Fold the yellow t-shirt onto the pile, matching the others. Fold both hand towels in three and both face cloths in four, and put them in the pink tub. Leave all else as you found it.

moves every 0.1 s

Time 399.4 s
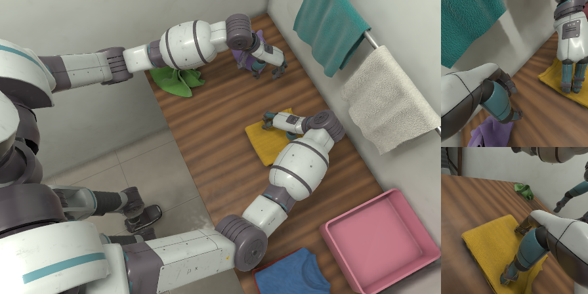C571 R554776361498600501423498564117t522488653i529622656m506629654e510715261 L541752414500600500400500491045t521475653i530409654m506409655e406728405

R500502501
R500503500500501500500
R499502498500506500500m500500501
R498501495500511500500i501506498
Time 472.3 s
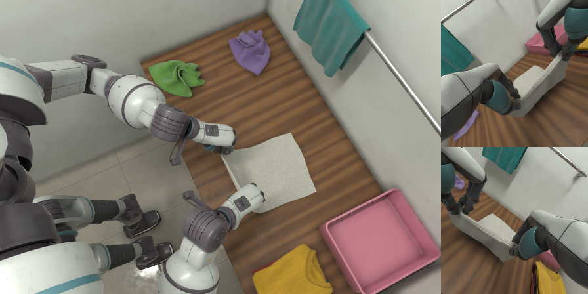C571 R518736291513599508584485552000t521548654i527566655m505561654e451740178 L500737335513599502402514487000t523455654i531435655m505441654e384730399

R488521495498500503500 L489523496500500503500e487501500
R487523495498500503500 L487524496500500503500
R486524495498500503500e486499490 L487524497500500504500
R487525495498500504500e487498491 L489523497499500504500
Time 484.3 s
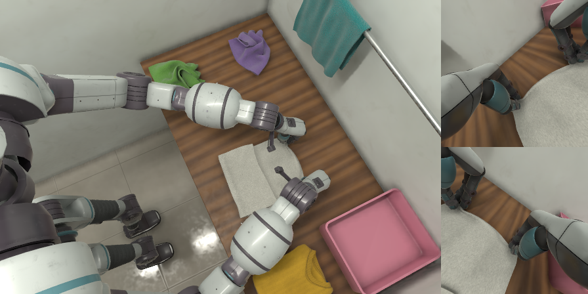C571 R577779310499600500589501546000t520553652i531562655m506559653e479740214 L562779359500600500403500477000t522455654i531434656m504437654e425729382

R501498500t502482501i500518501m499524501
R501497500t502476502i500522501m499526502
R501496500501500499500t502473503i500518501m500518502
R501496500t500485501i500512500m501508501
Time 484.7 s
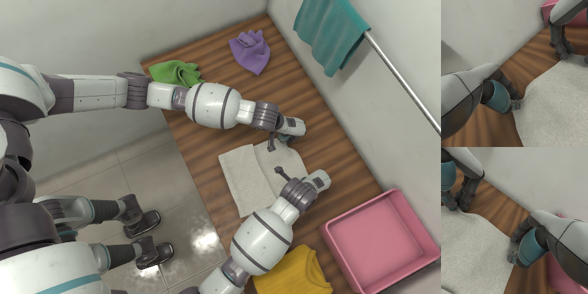C571 R577777310500600500589500546034t522529653i531583655m505585655e479740213 L562779359500600500403500477000t522455654i531435656m504437654e425729382

R501497500501500499500t500495500m501503500
R501497501t500501500e502499497
R502499501500500499500t500502500
R503500501500500499500
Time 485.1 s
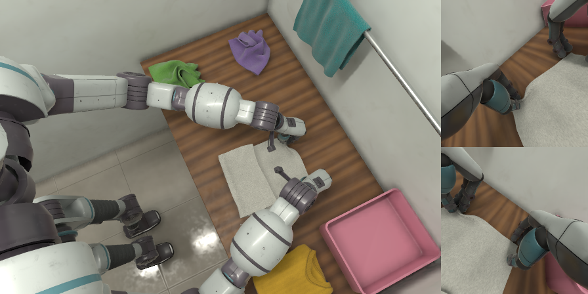C571 R578776311502600501589498546039t522528653i530587655m506587655e479740212 L562779359500600500403500477000t522455654i531434656m504437654e425729382

R504500502
R504500502501500499500
R505500503
R504501502
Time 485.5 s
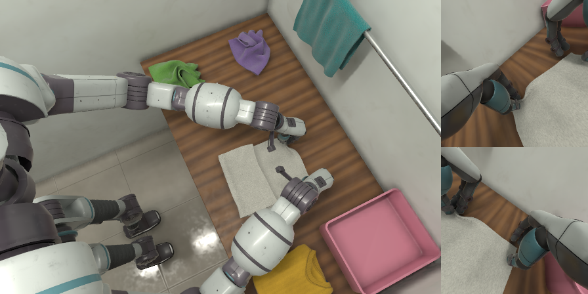C571 R580776312503600502589497546039t522528653i530587655m506587655e480740213 L562779359500600500403500477000t522455654i531434656m504437654e425729382

R503500502
hold
hold
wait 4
R499502501
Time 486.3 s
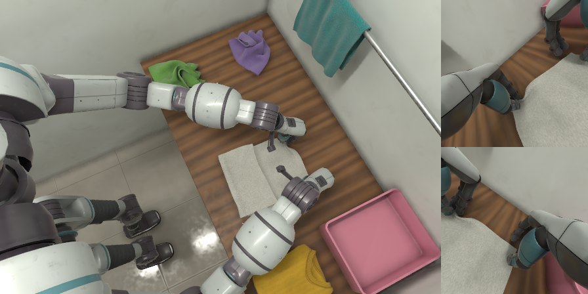C571 R580776312503600502589496546039t522528653i530587655m506587655e480739214 L562779359500600500403500477000t522455654i531435656m504437654e425729382

R498504502
R497506503
R497506502499500501500
R498506501
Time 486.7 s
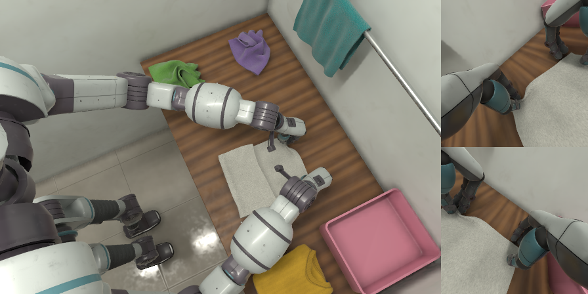C571 R579777313502600501589497546039t522528653i530587655m506587655e479740214 L562779359500600500403500477000t522455654i531435656m504437654e425729382

R500506501
R500507501
R500506500
hold
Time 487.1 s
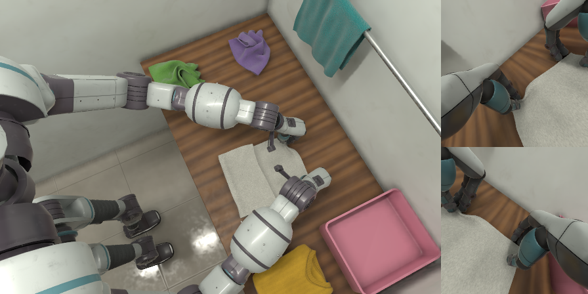C571 R578779313502600501589498546039t521528653i530587655m506587655e479740215 L562779359500600500403500477000t522455654i531435656m504437654e425729382

Rt500501500
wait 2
R500504500t500502500i500496500m500497500
R499504499t500505500i500493500m500495500
R498504499m500495500
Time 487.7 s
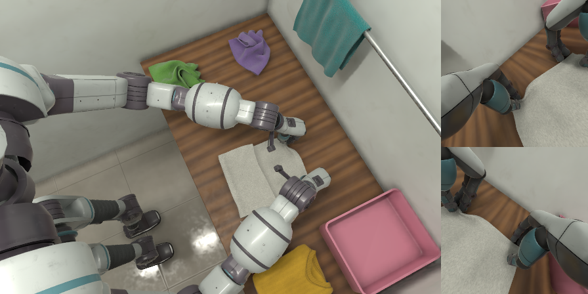C571 R578779312502600501589498546032t521531653i530583655m506584655e479740214 L562779359500600500403500477000t522455654i531435656m504437654e425729382

R498504499t500504500i500493499m500495500
R498504499t500504500i500493500m500495500
R498504499t500504500i500494500m500495500
R498504499t501504500i500495500m500494500
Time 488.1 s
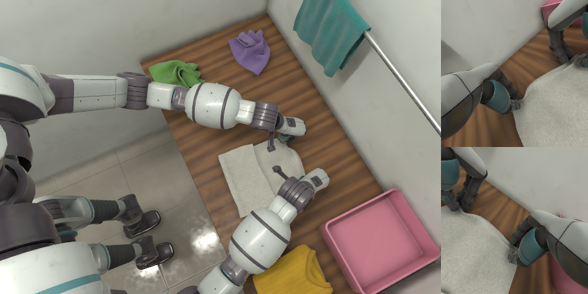C571 R577779312502600501589498546022t521535653i530576655m506578655e478741214 L562779359500600500403500477000t522455654i531435656m504437654e425729382

R498504499t501504500i500493500m500494500
R498504498t501504500m500494500
R498504498t501504500i500494499m500494499
R498504499t500504500i500493499m500494499
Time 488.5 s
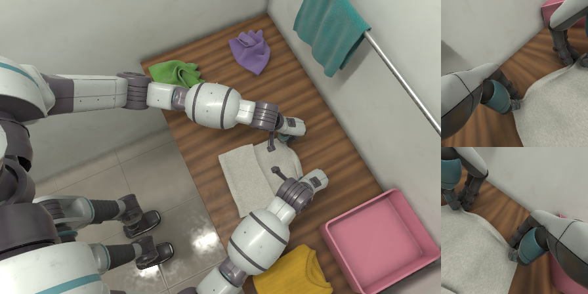C571 R576779312502600501589498546009t521539653i530568655m506570654e477741213 L562779359500600500403500477000t522455654i531435656m504437654e425729382

R498503499t500504500i500494500m500495500
R498503499t500504500m500496500
R498504499t501505500i499495499m500495500
R498504499t501505500m500494500
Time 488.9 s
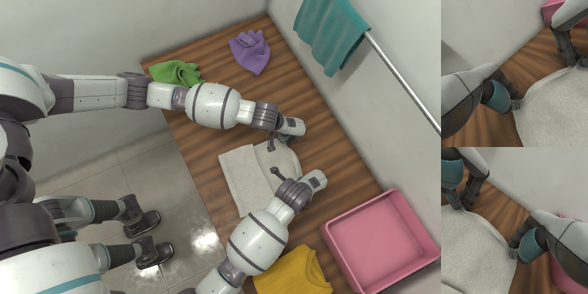C571 R575779311502600501589498546002t521543653i530565655m506566655e477741212 L562779359500600500403500477000t522455654i531435656m504437654e425729382

Rt501506500m500494500
Rt501508498i500492497m500497498
Rt502520493i499483493m501492495
Rt504531488i498476490m501488493
Rt504534486i498474488m501487493
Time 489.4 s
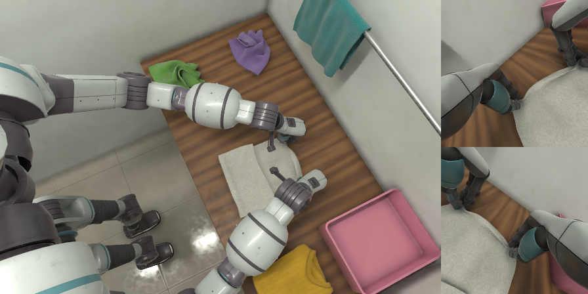C571 R575779311502600501589498546000t521544654i531564655m505564655e477741212 L562779359500600500403500477000t522455654i531435656m504437654e425729382

Ri498475489
hold
Rm502489494
Ri498475489
hold
Rm501488494
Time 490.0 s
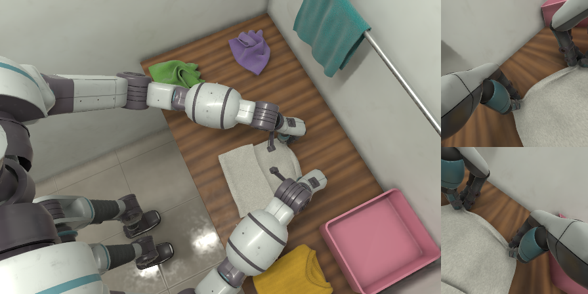C571 R575779311502600501589497546000t521544654i530564655m506564655e477741212 L562779359500600500403500477000t522455654i531435656m504438654e425729382

hold
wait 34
R499497499500500499500 L498497499500500499500
R497489498 L496489499501500498500e494498507
R496483498501500498500 L495483499501501497500
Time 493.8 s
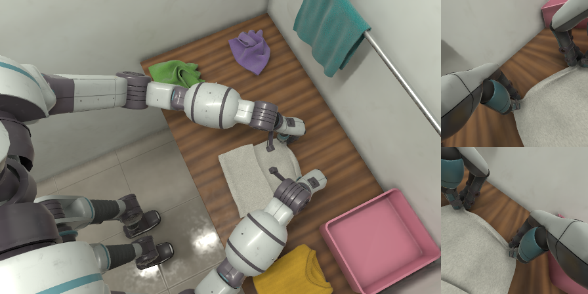C571 R574777311503600501589497546000t521544654i530564655m505563655e476741211 L561777359501600500403501477000t522455654i531435656m504438654e424729384

R495481498502500497500 L494480498501501496500
R492484497 L491482497500501496500
R491484496501500498500 L491482497500501496500
R489483496502500496500 L489481497501501496500
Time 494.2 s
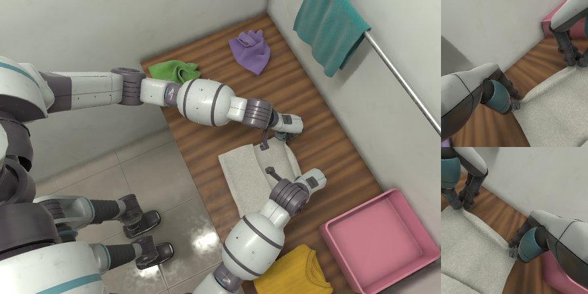C571 R572769310507600504589492546000t521544654i530564655m505563655e475741209 L558768358508600501403508479000t522455654i531434656m504438654e420729387

R486485495502499496500 L486483496501501496500
R484484494502499496500 L483483494501501495500
R483485494502499495500 L482483493501501495500
R482489494503499495500 L481487493501501495500
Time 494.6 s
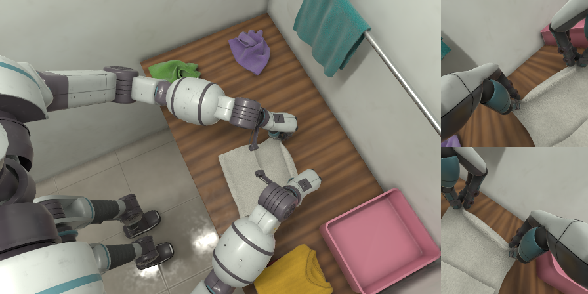C571 R566762308514599507587485546000t521544654i530564655m505563655e469743203 L552760356515599503403515480000t522455654i531434656m504438654e412731389

R482491494503499496500 L481489493501501496500
R482493493502499497500 L480492494501501496500
R482493494502499497500 L480493494500501496500e479502506
R482496494501499497500e486501485 L480495493500500496500e480502505
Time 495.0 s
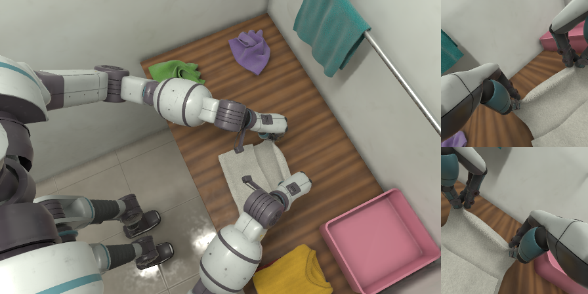C571 R559758306519598511586479547000t521544654i530564655m505563655e462744197 L545756354521598504404521482000t522455654i531434656m504438654e404732391

R482496493501500497500e486501485 L480496493501500497500
R482498493502500497500 L480498493501501497500
R483499494502499497500 L481499494501501497500
R489499497 L488499496
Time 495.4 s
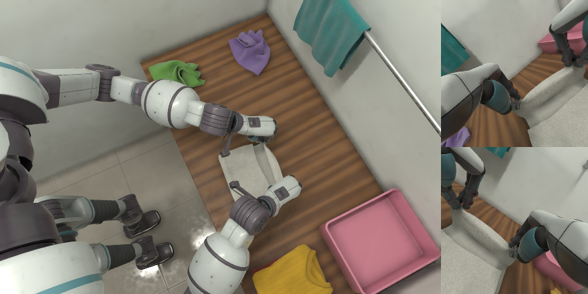C571 R551756303524596514584473547000t521544654i530564655m505563655e456744191 L536754351526596505405527483000t522454654i531434656m504438654e395734392

hold
hold
hold
hold
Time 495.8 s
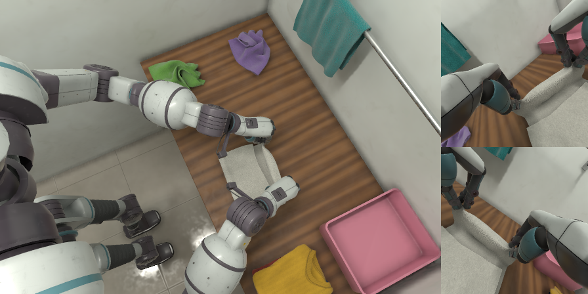C571 R550756303524596514584472547000t521544654i530564655m505563655e455744190 L535754350527596505405527483000t522454654i531434656m504438654e394734392

hold
R499500499 L499500500
hold
hold
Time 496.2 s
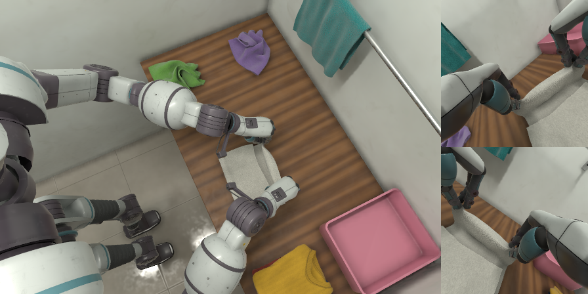C571 R550756302524596514584472547000t521544654i530564655m505563655e455744190 L535754350527596505405527483000t522454654i531434656m504438654e394734392

hold
R493501498501500499500 L492501497500500498500
R486502495501500498500 L485502495500500497500
R482504494501500497500 L480504494500501496500
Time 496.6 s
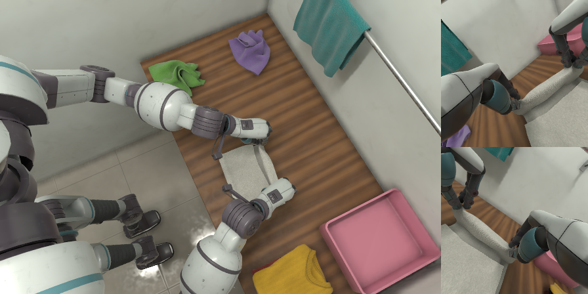C571 R548757302525596514583471547000t521544654i530564655m505563655e452744188 L532755349529596505406529483000t522454654i531434656m504438654e391735392

R483503494502500496500 L481504494501501496500
R483506494502500497500 L481506493501501497500
R483507494502500497500 L482507493500500497500
R483507494502500497500 L481508494500500496500
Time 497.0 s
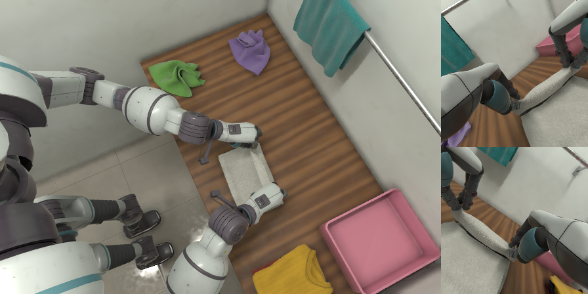C571 R540759299530594517582465546000t521544654i530564655m505563655e442745184 L524757346534594506408535484000t522454654i531434656m504438654e381736391

R482508494502500496500 L480509494501501496500e474501498
R482509494502500496500 L480509494501501496500e474501497
R483510494502500497500 L481511494501500496500e474502494
R484512493501500497500 L481515493501500497500e474503492
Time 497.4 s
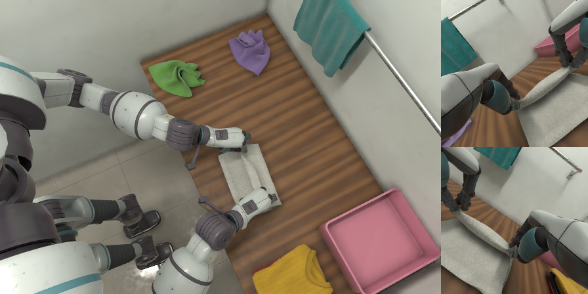C571 R533762297534592520580460545000t521544654i530564655m505563655e431745180 L516760344539592507409539485000t522454654i531434656m504438654e370737389

R484513494501501497500 L482515493500500497500e475503491
R484514495502501497500 L483515494500500497500e476503491
R486513495502500497500 L485515495501500497500e478503491
R487512495 L487514496501500497500e480502490
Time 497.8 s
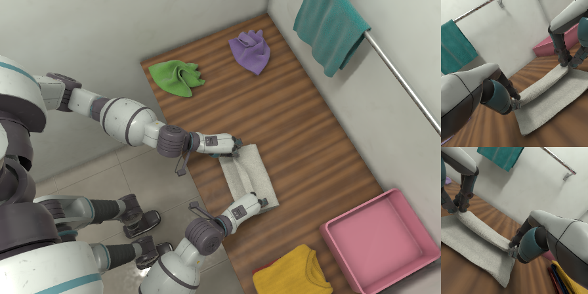C571 R527767294538590522578456544000t521544653i530564655m505563655e419744178 L510766342543590507411543486000t522454654i531434656m504438654e360738386

R488513496501500498500 L488514496500499497500e481502490
R489513496501500498500 L488514497e482502491
R490512496501500498500 L489514497500500498500
R494507498 L494508498
